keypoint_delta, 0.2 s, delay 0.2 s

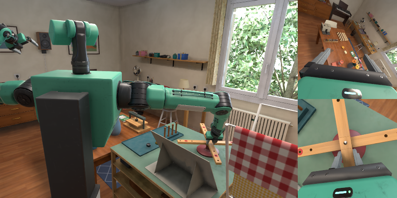R 481 688 1196, 1 87 50, 100 1 -3, 35. L -788 40 1216, 4 43 90, 90 -41 16, 110. Base. Camera 786, 1 29 96, 100 -3 0

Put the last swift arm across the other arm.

R499510503511504493491503495 L503499502501501500501500500 B500500500
